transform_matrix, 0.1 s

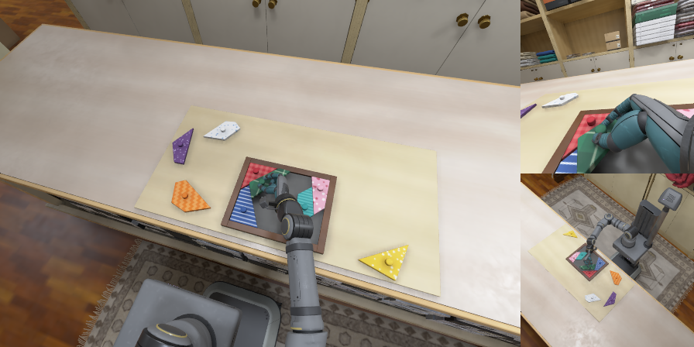R 530 -62 956, 19 80 -57, 97 -23 0, 7, tips 14 25 105, 13 52 105, 6 37 54. Base. Camera 214 -198 1642, 44 20 -88, 29 -96 -7
matrix: 0.130 0.973 0.190 0.530 0.557 -0.230 0.798 -0.062 0.820 0.002 -0.572 0.956; gripper: 0.007; thumb: 0.014 0.025 0.105; index: 0.013 0.052 0.105; middle: 0.006 0.037 0.054
base: 0.000 0.000 0.000

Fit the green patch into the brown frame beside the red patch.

matrix: 0.129 0.974 0.189 0.530 0.558 -0.228 0.798 -0.062 0.820 0.002 -0.573 0.950; gripper: 0.000; thumb: 0.014 0.029 0.104; index: 0.013 0.048 0.104; middle: 0.006 0.037 0.055
